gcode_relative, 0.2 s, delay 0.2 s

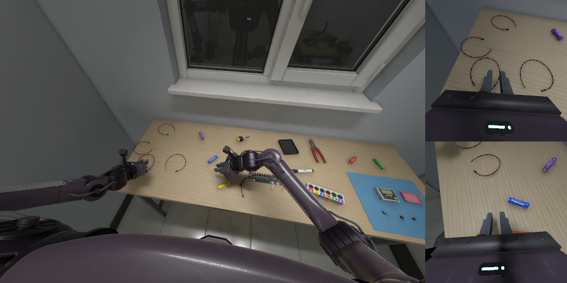R 481 46 74, 17 65 -75, 97 -25 0, 16. L 451 426 78, 75 10 -66, 13 -99 0, 16. Camera 130 15 711, 63 10 -77, 16 -99 0

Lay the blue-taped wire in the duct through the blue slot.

T1 G91 G1 X-0.1 Y0.5 Z-0.3
T2 G91 G1 X-1.9 Y24.8 Z-12.1 A0.1 B-0.3 C5.0 S16.0
